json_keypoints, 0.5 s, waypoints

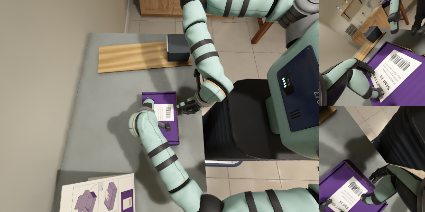R 358 -25 927, 77 10 -63, -63 2 -78, 40, tips 13 13 104, 18 66 105, 3 66 105. L 488 -22 887, 1 -1 -100, -5 100 -1, 42, tips 12 -12 104, 18 -67 105, 3 -67 105. Base. Camera 445 182 1533, 1 -33 -94, -100 -3 0
{"right": {"points": [265.0, -37.1, 1001.9, 376.7, -26.0, 950.0, 338.7, -24.7, 903.3], "thumb": [12.5, 13.2, 104.2], "index": [17.7, 65.9, 105.3], "middle": [3.2, 66.1, 104.8]}, "left": {"points": [486.4, -21.6, 1007.1, 486.1, 8.7, 887.0, 489.0, -53.1, 887.3], "thumb": [12.5, -12.5, 104.3], "index": [17.8, -66.8, 105.3], "middle": [3.3, -67.1, 105.0]}, "base": [0.0, 0.0, 0.000]}

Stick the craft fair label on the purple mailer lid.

{"right": {"points": [319.6, -76.9, 1018.9, 424.3, -53.5, 948.8, 351.0, -51.5, 897.3], "thumb": [12.5, -3.9, 104.3], "index": [17.7, 82.8, 105.3], "middle": [3.2, 82.1, 104.8]}, "left": {"points": [487.2, -21.9, 1000.4, 486.3, 10.1, 880.4, 489.2, -53.2, 880.3], "thumb": [12.4, -12.2, 104.8], "index": [17.7, -66.7, 105.4], "middle": [2.6, -69.9, 107.2]}}
